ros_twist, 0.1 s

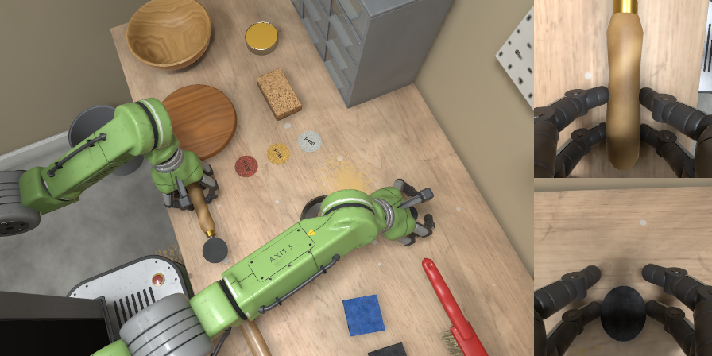R 843 -68 26, 66 0 -75, -1 -100 0, 34, tips 18 -26 146, 18 24 146, -18 27 147, -18 -28 147. L 450 133 18, 5 -19 -98, -100 0 -5, 22, tips 18 19 146, 18 -19 146, -18 -18 146, -18 20 145. Camera 549 -166 823, 6 33 -94, 93 -36 -7

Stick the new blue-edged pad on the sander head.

right_twist: {linear: {x: -0.005, y: 0.002, z: 0.044}, angular: {x: 0.00, y: 0.00, z: 0.00}}
right_gripper: {position: 0.037}
right_thumb: {thumb_x: 0.000, thumb_y: 0.000, thumb_z: 0.000}
right_index: {index_x: 0.000, index_y: 0.000, index_z: 0.000}
right_middle: {middle_x: 0.000, middle_y: 0.000, middle_z: 0.000}
right_ring: {ring_x: 0.000, ring_y: 0.000, ring_z: 0.000}
left_twist: {linear: {x: 0.000, y: 0.000, z: 0.000}, angular: {x: 0.00, y: 0.00, z: 0.00}}
left_gripper: {position: 0.007}
left_thumb: {thumb_x: 0.000, thumb_y: 0.000, thumb_z: 0.000}
left_index: {index_x: 0.000, index_y: 0.000, index_z: 0.000}
left_middle: {middle_x: 0.000, middle_y: 0.000, middle_z: 0.000}
left_ring: {ring_x: 0.000, ring_y: 0.000, ring_z: 0.000}
